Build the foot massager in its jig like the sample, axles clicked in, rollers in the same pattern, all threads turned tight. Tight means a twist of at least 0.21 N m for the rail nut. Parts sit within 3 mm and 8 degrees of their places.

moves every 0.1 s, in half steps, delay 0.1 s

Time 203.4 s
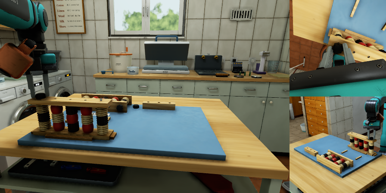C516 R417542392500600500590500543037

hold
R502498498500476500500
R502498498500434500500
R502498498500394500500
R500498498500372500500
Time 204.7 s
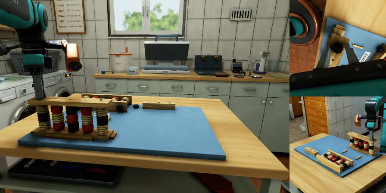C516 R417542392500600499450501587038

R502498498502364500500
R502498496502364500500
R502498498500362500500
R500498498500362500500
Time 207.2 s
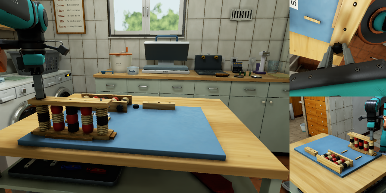C516 R417542392500600500542500409026

R500496498500618500500
R500496498502630500500
R500496498502634500500
R500496498502634500500
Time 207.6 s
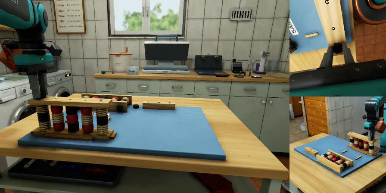C516 R417542392500600499480500402026

R500496498502636500500
R500496498502636500500
R500496498502636500500
R500496498500634500500
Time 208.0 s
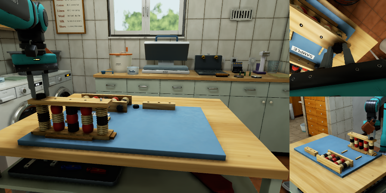C516 R417542392500600500417500444026

R500496498500634500500
R500496498500634500500
R500496498500634500500
R500496498500628500500
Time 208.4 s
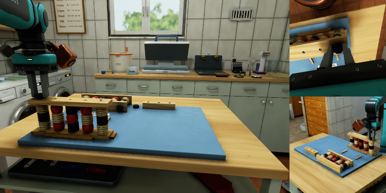C516 R417542392500600500401500517026

R500496498500592500500
R500496498500552500500
hold
hold
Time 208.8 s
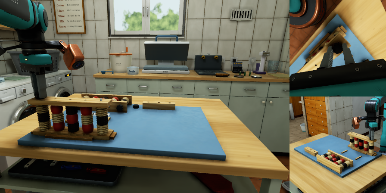C516 R417542392500600500422500562026

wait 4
R502494498
hold
hold
R500494498500540500500
R500496498500580500500
R500496498500614500500
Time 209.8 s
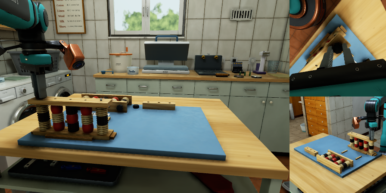C516 R417542392500600500424500565026

R500496498500616500500
R500494498500586500500
hold
hold
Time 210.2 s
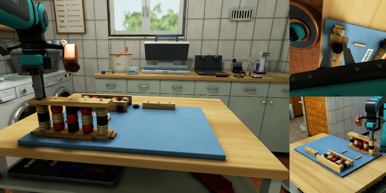C516 R417542392500600500478500597026

hold
hold
R502496498500504500500
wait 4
R504496498500504500518
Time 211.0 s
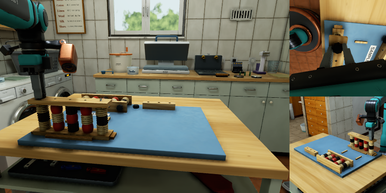C516 R417542392500600500481500598026

hold
hold
hold
R502482500
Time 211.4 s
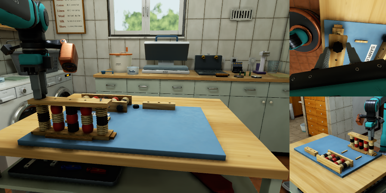C516 R418541392500600500482500598044

R506456504
R521442517500492500500
R543448536500476500500
R560468552500460500500
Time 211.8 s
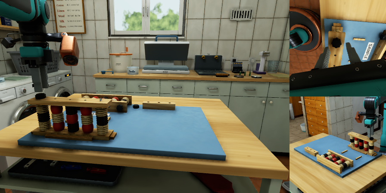C516 R419535394500600500481500598044

R570486559500452500500
R570496559500450500500
R566502554502450498500
R562506554502450498500
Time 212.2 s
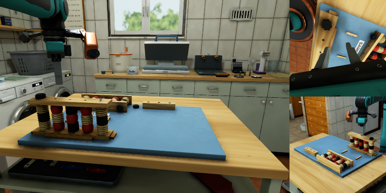C516 R430533404499600499456500590044

R560506550502448498500
R560506550500448500500
R558506548500448500500
R556506548500450500500
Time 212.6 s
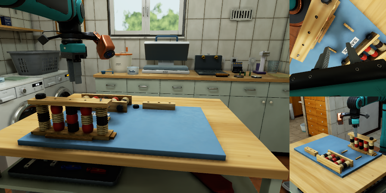C516 R440534412500600499431500573044

R554504546502450500500
R554504546502450500500
R554504546502450498500
R552504546502450498500
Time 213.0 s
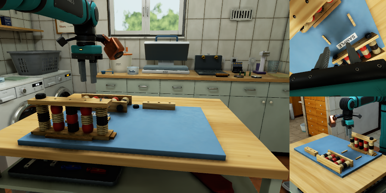C516 R449535420499600500413500550044

R552506544500450498500
R550504544500450500500
R552504544500450500500
R552504544500448500500
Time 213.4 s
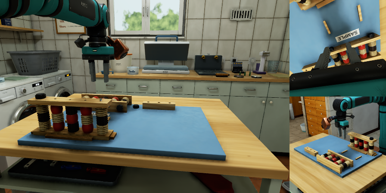C516 R459536429500600499402500520044

R552504544502448500500
R552506544500448500500
R550504544502450500500
R552506544500450500500
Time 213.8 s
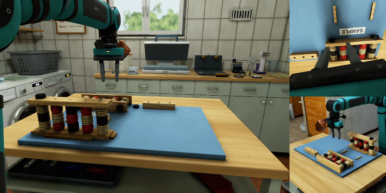C516 R466537436500600500400500494044

R552504546500450500500
R554504546500450500500
R554506548500450500500
R554508546502450500500
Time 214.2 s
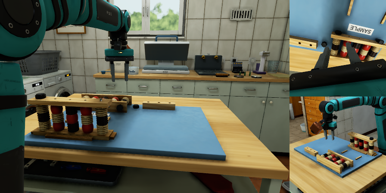C516 R475538444500600500406499466044

R554512546502450498500
R554522546502450498500
R552530546500448498500
R547546540500448500500
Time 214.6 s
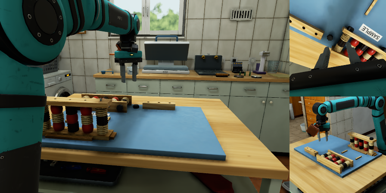C516 R485542453500600500422500437044

R537562531500448500500
R523576521500450500500
R512586510500452500500
R504584502500460500500
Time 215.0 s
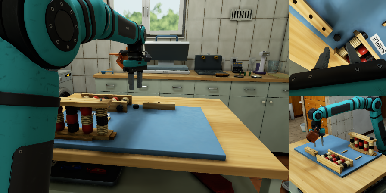C516 R490554457500600500444500417044

R500570498500474500500
R500546498
hold
hold
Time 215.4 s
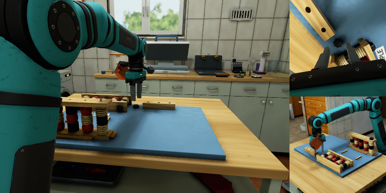C516 R490563457500600500454500411044

R498500498
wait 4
R496498498
hold
hold
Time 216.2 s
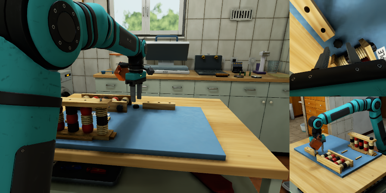C516 R490564457500600500453500411044

hold
hold
R498516498
R498532498
R498546498
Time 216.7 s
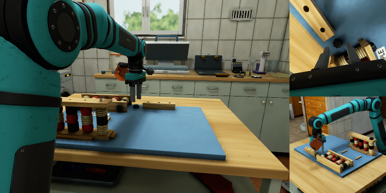C516 R490564457500600500453500411044

R500544500500498500500
R500530498
hold
R498502498
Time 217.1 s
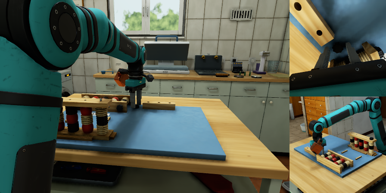C516 R490572457500600500454499411044

hold
hold
R500498498500500500460
R500498498500500500460
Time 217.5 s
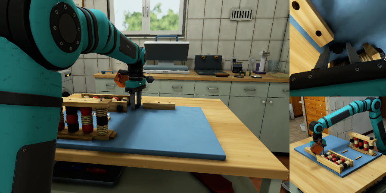C516 R490572457500600500454500411043

R500498498502500500466
hold
R498482498
R498454498500496500500
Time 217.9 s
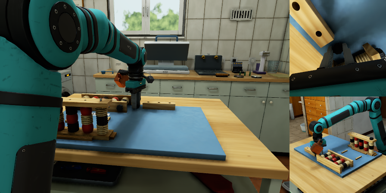C516 R490572457500600500454500411026

R496418494500490498500
R495386484500478498500
R485380457500468500500
R475390427500460500500
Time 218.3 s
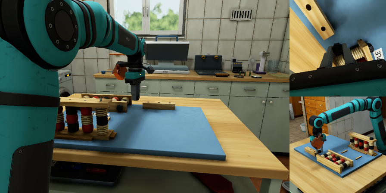C516 R490560456500600500461501408026

R466416397500456500500
R458442376500454500500
R457460368498452500500
R455468364498452500500
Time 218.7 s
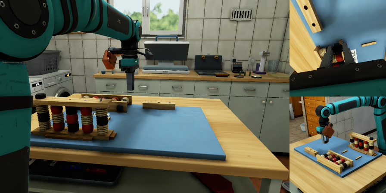C516 R484546440500600501485501401026

R455470364498452500500
R455472364500452500500
R455472364500452500500
R455472364498452500500
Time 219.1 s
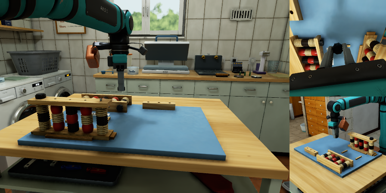C516 R477542418500600501513501401026

R455472364498456500500
R457474364498460500500
R462482379498468502500
R469494407500476502500
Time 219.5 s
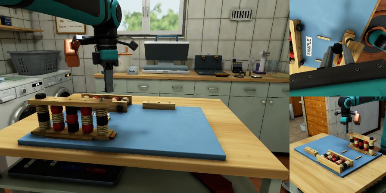C516 R470538396500600501537500407026

R480504441
R489506472
R496502488
hold
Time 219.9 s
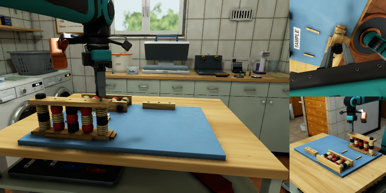C516 R467538386500600501544501410026

hold
R500500496
R500504496
R500510496
R500512496
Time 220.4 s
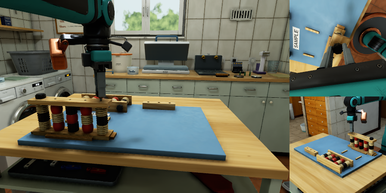C516 R467539386499600500544501410026

R500512498
R500510498
hold
R500504498
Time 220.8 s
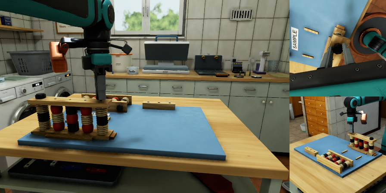C516 R467541386499600500544500410026

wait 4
R500500498
hold
hold
R500500498500544500500
R500500498500588500500
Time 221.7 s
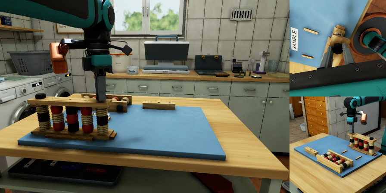C516 R467541386500600500544500410026

R500500498500624500500
R500500498500636500500
R500500498500638500500
R500500498500640500500
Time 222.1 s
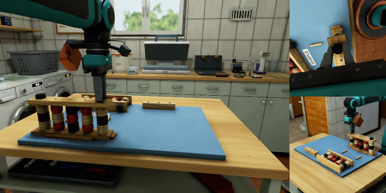C516 R467541386500600500479500402026

R500500498500640500500
R500500498500640500500
R500500498500638500500
R500500498500638500500
